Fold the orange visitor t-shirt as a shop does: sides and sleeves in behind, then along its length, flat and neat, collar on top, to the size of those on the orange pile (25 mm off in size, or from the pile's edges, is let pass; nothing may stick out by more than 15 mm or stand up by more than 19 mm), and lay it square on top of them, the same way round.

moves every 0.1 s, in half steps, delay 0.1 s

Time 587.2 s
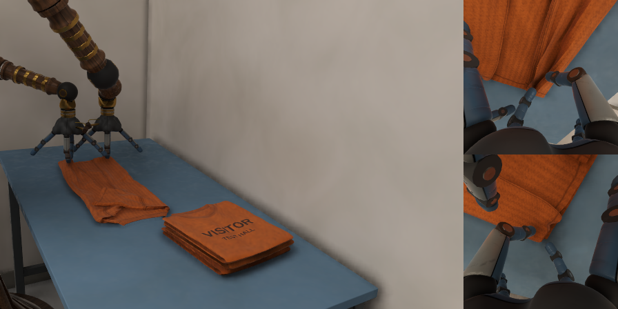C517 R369663747501600495478505597035t500472679i646500658m500527679r354500658e389558654 L336660714500600500519500402035t500527678i646500657m500472679r354500658e237557720

R499518497 L505516491
R499510497
hold
L499498497
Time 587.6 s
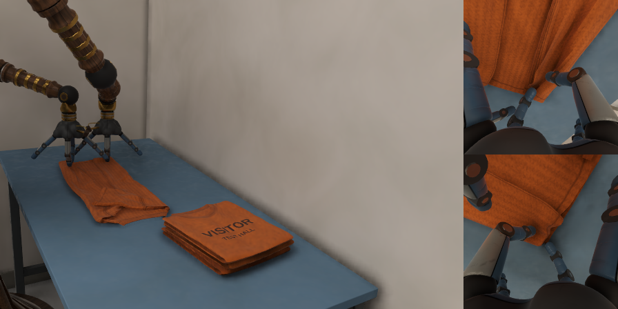C517 R368667747501600495478505597035t500472679i646500658m500527679r354500658e387559654 L338662713500600500519500402035t500527678i646500657m500472679r354500658e239558718

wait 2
R501498498
R501500498
R499502497
R499504497t500501500
R501504498
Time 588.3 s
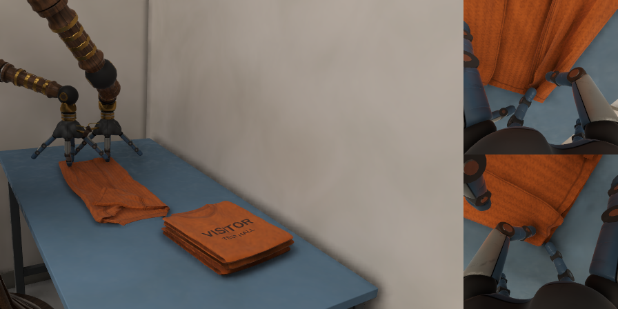C517 R369667747501600495478505597035t500473679i646500658m500527679r354500658e387559654 L337662713500600500519500402035t500527678i646500657m500472679r354500658e239558718

R499506497
hold
R499504497t500499500
Rt500498501
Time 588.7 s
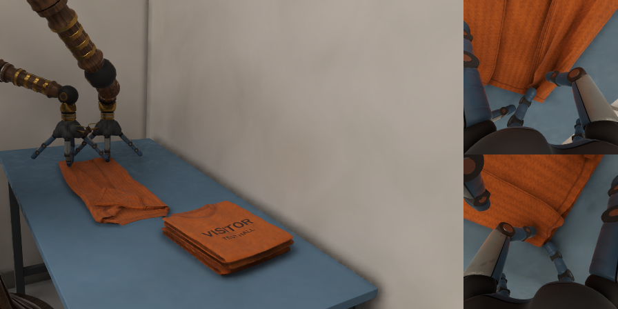C517 R369667747501600495478505597034t500474678i646500658m500527679r354500658e386558655 L337662713500600500519500402035t500527678i646500657m500472679r354500658e239558718

hold
R499502497
hold
Rt500498501
hold
L499506497
R499504497 L499516497
Rt500497502 L499520497500502500500
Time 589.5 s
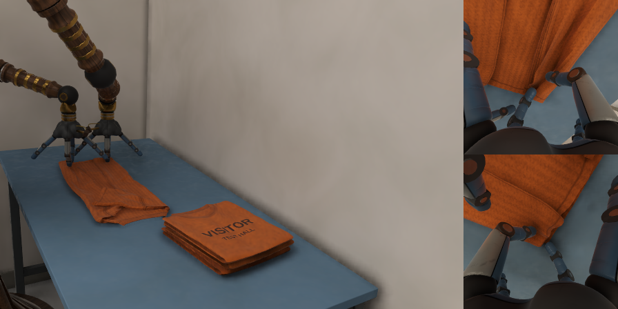C517 R369667747501600495478505597034t500473678i646500658m500527679r354500658e386558655 L337663713500600500519500402035t500527678i646500657m500472679r354500658e239558718

L497516497
L494510498
L493504495m500500501
L491502495m500499501
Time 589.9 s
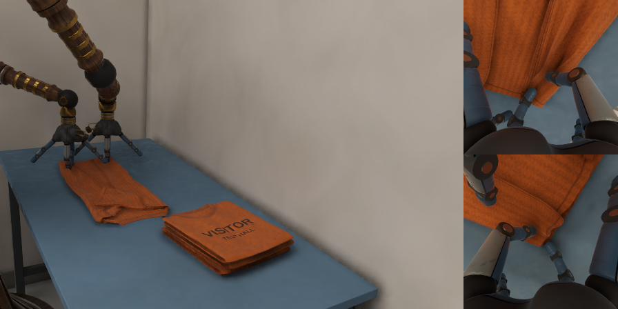C517 R369667747501600495478505597034t500473679i646500658m500527679r354500658e386558655 L337667713500600500518500402034t500527678i646500657m500474678r354500658e239560716

L490502492t500501501e499496504
L486502491
L485502490
L485502490m499498501
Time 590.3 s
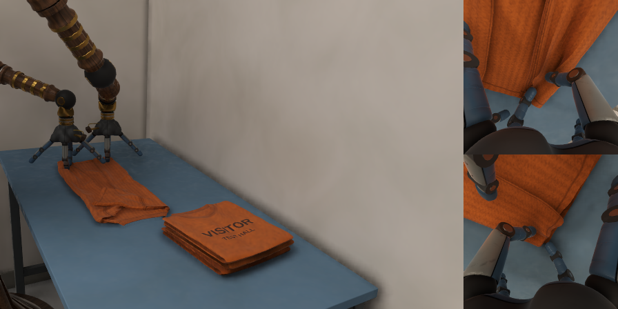C517 R369667747501600495478505597034t500473679i646500658m500527679r354500658e386558655 L335667712501600500518500402033t500526678i646500657m501473678r354500658e237559717

Rt500496501 L485502490t500503502
L485502490
Rt500496502 L486502491t500504502
L488502491
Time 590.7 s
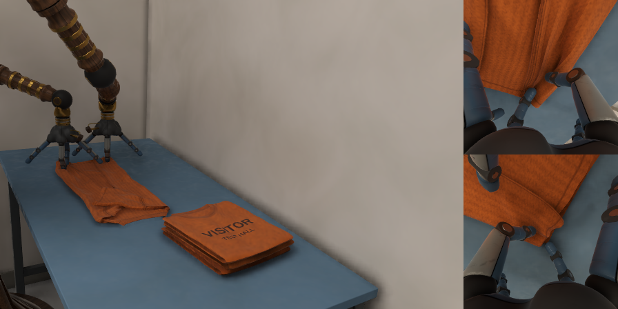C517 R369667747501600495478505597035t500473678i646500658m500527679r354500658e386558655 L332667710501600500518500402033t500525678i646500657m501473679r354500658e234560716

L490502492m498499501
L493496495t500504502
L494486500499500502500t500504502
L492476503499498502500t500504501m499500500
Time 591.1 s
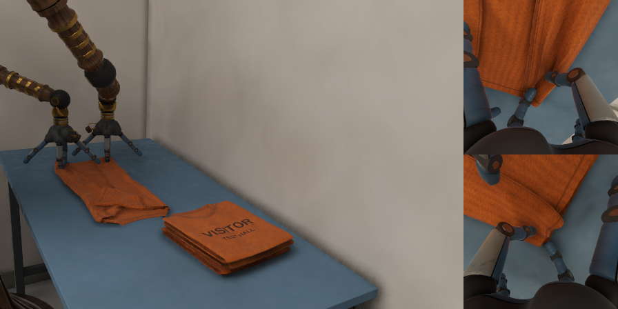C517 R369667747501600495478505597035t500473679i646500658m500527679r354500658e386558655 L331666709501600500518500402036t500527679i646500657m500472680r354500658e233560716

L493472506t500502500m500501499
L493476508498498499500t500499499m501501499
L494486511496498499500t500497499e493490512
L492494516496498500500
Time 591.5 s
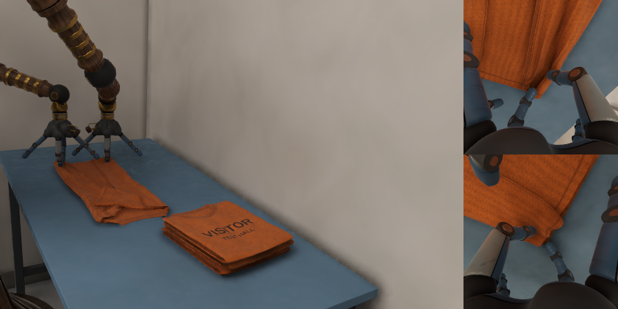C517 R369667747501600495478505597035t500473679i646500658m500527679r354500658e386558655 L329661710501600499520499402038t500530680i646500657m499473679r354500658e230558717

L489498524
L489500530498498499500
L488500532496498499500
L490498526
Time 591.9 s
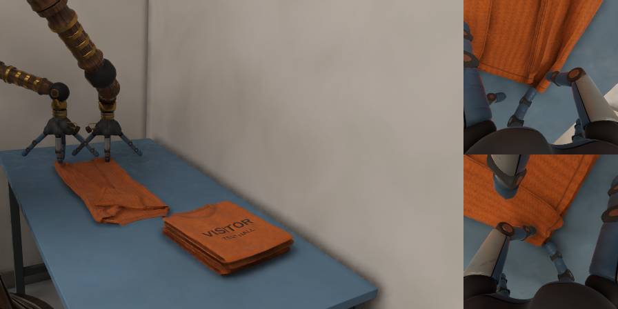C517 R369667747501600495478505597035t500473679i646500658m500527679r354500658e386558655 L327661716501600496521496402035t500528679i646500657m500473679r354500658e228556719

hold
hold
hold
Rt500497502
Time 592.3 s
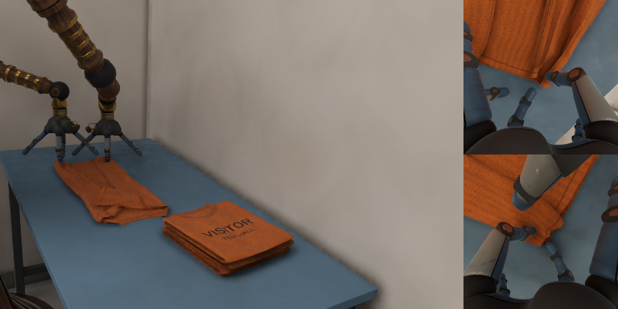C517 R369667747502600495478505597035t500473679i646500658m500527679r354500658e386558655 L326661719501600495521495402035t500528679i646500657m500473679r354500658e227556720

hold
L501500498
hold
Rt500497501 L501500498
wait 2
L500506496
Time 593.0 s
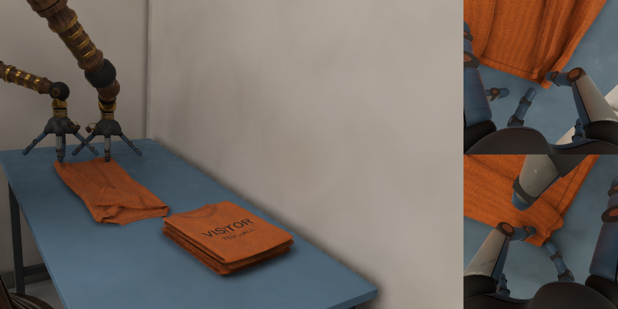C517 R369667747501600495478506597035t500473679i646500658m500527679r354500658e386558655 L326661719501600495521495402035t500528679i646500657m500473679r354500658e227556720

L500514494498498499500
L500516494
L500516496
L500516496
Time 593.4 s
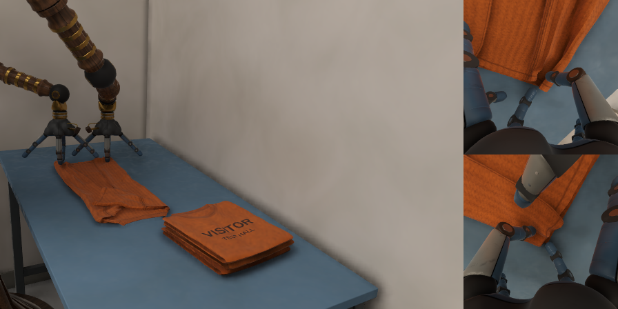C517 R369667747501600495478505597035t500473679i646500658m500527679r354500658e386558655 L326664718501600494522494403035t500527679i646500657m500473679r354500658e227557719

L500514496e511500500
L499508497
hold
hold
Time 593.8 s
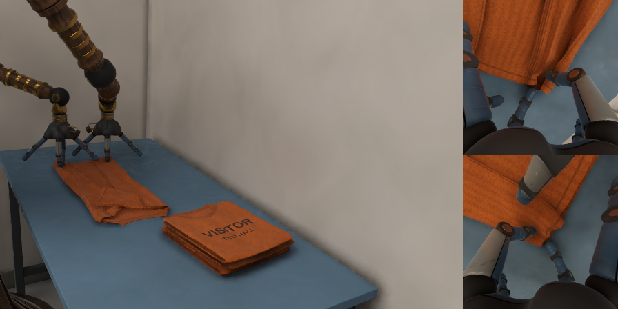C517 R369667747501600495478505597035t500473679i646500658m500527679r354500658e386558655 L326666718501600494522494403035t500527679i646500657m500473679r354500658e228557718

hold
L499502497
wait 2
L500502500
hold
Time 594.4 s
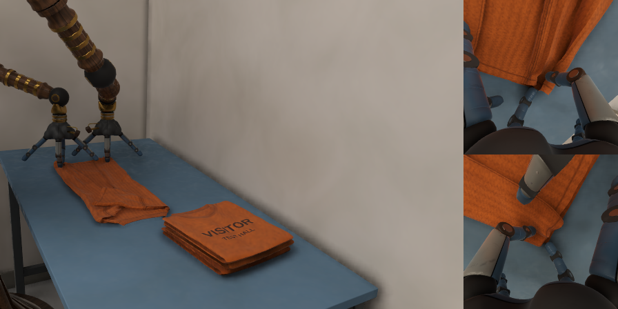C517 R369667747501600495478505597035t500473679i646500658m500527679r354500658e386558655 L326667718502600494522494403035t500527679i646500657m500473679r354500658e228558718

hold
L499502497
hold
hold
Lt500501500
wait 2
Rt500504501m500495500 Lt500496500m500505500
Rt500505500 L501502498
Rt500501500m500495500 Lt500496500m500505500
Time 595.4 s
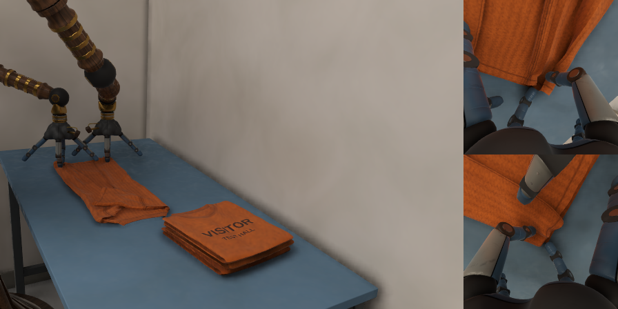C517 R369667747501600495478506597033t500474679i646500658m500526679r354500658e386558655 L326667718502600494522494403033t500526678i646500657m500474679r354500658e228558718

R499504497t500498500m500495500 Lt500496501m500505500
Rm500495500 Lt500496501m500505500
Rm500495500 Lt500496500m500505500
R499504497m500494500 Lt500495500m500506500
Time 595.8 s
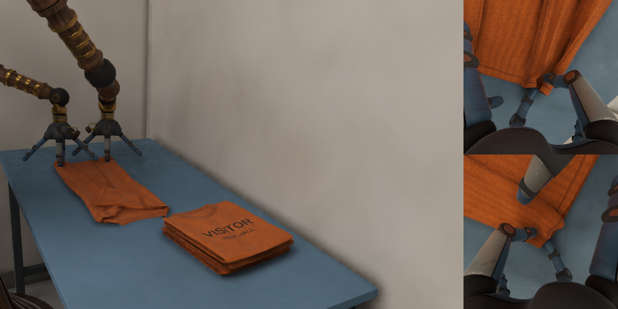C517 R369667747501600495478505597024t500476678i646500658m500519679r354500658e386558655 L326667718502600494522494403020t500520679i646500657m500480679r354500658e228558718

Rm500494500 Lt500501500m500506500
Rm500494500 Lt500501500m500507499
Rm500494499 Lt500502500m500507499
Rm500494499 L498502499m500507499
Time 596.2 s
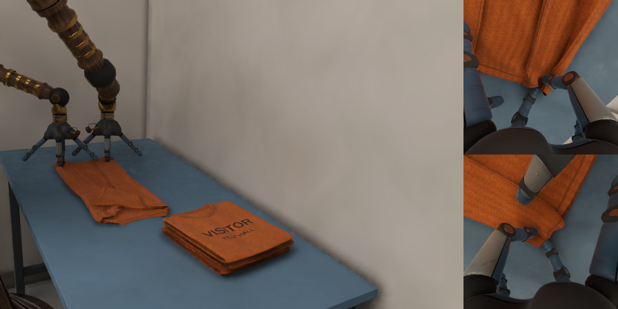C517 R369667747501600495478505597018t500476678i646500658m500514680r354500658e386558655 L326667718502600494522494403014t500519679i646500657m500485680r354500658e228558718

R499506497m500494499 Lm501507499
Rm500494502 Lm501508501
R499504497m500494501 Lm500508500
Rt500500501m500494499 Lt500495498m500513495
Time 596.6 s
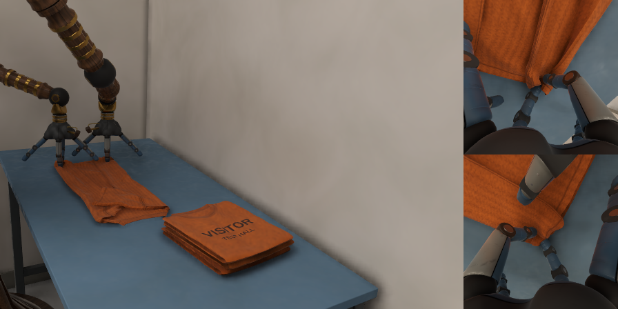C517 R369667747501600495478505597012t500475678i646500658m500507680r354500658e386558655 L326667718502600494522494403009t500520679i646500657m500491681r354500658e228558718

Rt500512495i496500503m500482488r504500503 Lt500483491i494500505m500525481r506500505
Rt500522488i493500506m500468475r507500506 Lt500473483i493500506m500538467r508500506
Rt500527482i492500506m500461466r508500506 Lt500471481i492500506m500541463r508500506
Rt500526483i492500506m499463468r508500506 Li492500506r508500506
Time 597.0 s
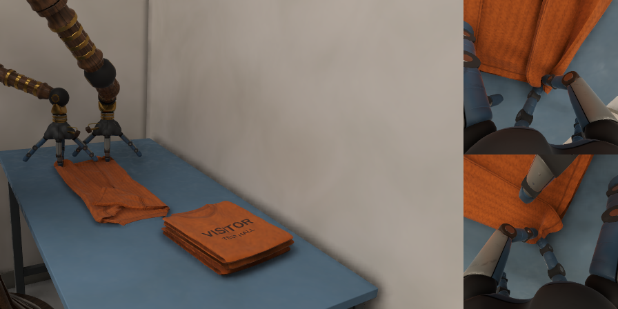C517 R369667747501600495478505597000t500479677i642500661m501499677r358500661e386558655 L326667718502600494522494403001t500517678i642500661m499496679r359500662e228558718

Rt500525484i492500506r508500506 Li492500506r508500506
Ri492500505r508500505 Lt500474482i492500505r508500505
Ri492500505r508500505 Li492500505r508500505
R501506496i492500505r508500505 L501504498i492500505r508500505
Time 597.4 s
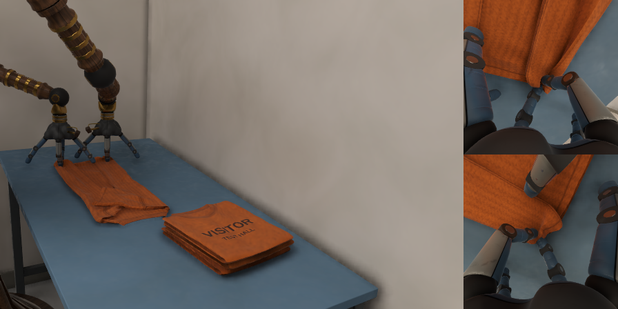C517 R368667747501600495478505597000t500479677i632500668m501498677r368500668e386558655 L326667718502600494522494403001t500516678i632500668m499496679r369500669e228558718

Ri492500505r508500505 Li492500505r508500505
Ri491500505r509500505 L499502497i491500505m501541464r509500504
Ri492500504r508500504 Lr508500504
Rr506500503 L501502498i495500502
